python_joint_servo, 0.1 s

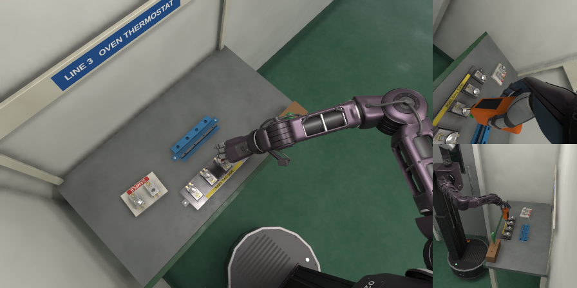R joints 85 45 -103 101 69 -39 -14, 542 -102 1047, 31 -19 -93, 32 95 -8, 36, tips 19 12 107, 20 61 105, 2 59 104, -11 58 103, -24 79 90. Torso joints 817. Base. Camera 450 136 1824, 18 -27 -95, -72 -69 6
arm.servo_j([1.478, 0.780, -1.794, 1.760, 1.209, -0.675, -0.241])
arm.gripper.move(0.036)
arm.move_thumb(0.019, 0.012, 0.107)
arm.move_index(0.020, 0.061, 0.105)
arm.move_middle(0.002, 0.059, 0.104)
arm.move_ring(-0.011, 0.058, 0.103)
arm.move_little(-0.024, 0.079, 0.090)
torso.move(0.817)
base.move(0.000, 0.000, 0.000)

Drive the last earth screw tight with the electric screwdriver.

arm.servo_j([1.493, 0.802, -1.783, 1.790, 1.163, -0.716, -0.155])
arm.gripper.move(0.021)
arm.move_thumb(0.014, 0.046, 0.099)
arm.move_index(0.019, 0.048, 0.102)
arm.move_middle(0.003, 0.048, 0.100)
arm.move_ring(-0.010, 0.050, 0.101)
arm.move_little(-0.023, 0.079, 0.090)
